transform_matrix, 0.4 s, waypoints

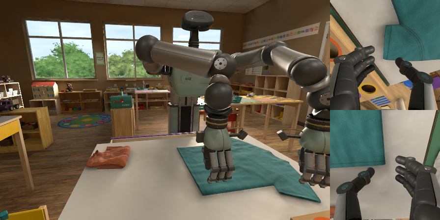R 634 -134 870, 0 0 -100, 100 1 0, 44, tips 0 -31 145, 23 30 147, 0 30 146, -23 30 147. L 700 142 867, 0 0 -100, -85 52 0, 43, tips 0 31 145, 23 -30 146, 0 -29 147, -23 -29 147. Base. Camera 1040 -358 1167, -96 18 -23, 18 98 0
right matrix: -0.007 1.000 -0.003 0.634 1.000 0.007 -0.005 -0.134 -0.005 -0.003 -1.000 0.870; gripper: 0.044; thumb: 0.000 -0.031 0.145; index: 0.023 0.030 0.147; middle: 0.000 0.030 0.146; ring: -0.023 0.030 0.147
left matrix: -0.524 -0.852 0.002 0.700 -0.852 0.524 0.003 0.142 -0.003 0.000 -1.000 0.867; gripper: 0.043; thumb: 0.000 0.031 0.145; index: 0.023 -0.030 0.146; middle: 0.000 -0.029 0.147; ring: -0.023 -0.029 0.147
base: 0.000 0.000 0.000

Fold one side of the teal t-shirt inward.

right matrix: -0.007 1.000 -0.027 0.616 1.000 0.007 -0.004 -0.130 -0.004 -0.027 -1.000 0.812; gripper: 0.042; index: 0.023 0.029 0.146; middle: 0.000 0.029 0.146; ring: -0.023 0.029 0.147
left matrix: -0.532 -0.847 -0.024 0.689 -0.847 0.531 0.020 0.150 -0.004 0.031 -1.000 0.811; thumb: 0.000 0.030 0.145; index: 0.023 -0.029 0.146; middle: 0.000 -0.030 0.147
